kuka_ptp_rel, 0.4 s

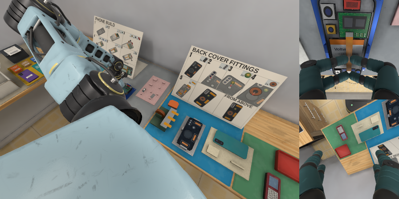R joints 106 31 -91 74 -79 101 134, 545 -164 332, 0 0 -100, 0 100 0, 112, tips 19 -66 131, 19 66 131, -19 66 131, -19 -66 131. L joints 33 113 -88 107 -76 46 -79, 161 541 26, -18 -9 -98, 42 -91 0, 1, tips 19 9 109, 19 -9 109, -19 -7 108, -19 7 108. Torso joints 737. Base. Head 58 55. Camera 91 63 624, 30 48 -82, 85 -53 0

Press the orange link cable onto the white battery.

R: PTP_REL {A1 0.01, A2 -0.07, A3 0.00, A4 -0.05, A5 0.00, A6 0.01, A7 0.02}
L: PTP_REL {A1 -0.04, A2 -0.23, A3 0.02, A4 -0.18, A5 -0.01, A6 -0.03, A7 0.04}
L: GRIP(3.6)
L: SET_thumb({thumb_x 0.0, thumb_y 3.2, thumb_z 1.1})
L: SET_index({index_x 0.0, index_y -4.2, index_z 1.6})
L: SET_middle({middle_x 0.0, middle_y -2.4, middle_z 0.4})
L: SET_ring({ring_x 0.0, ring_y 2.4, ring_z 0.4})
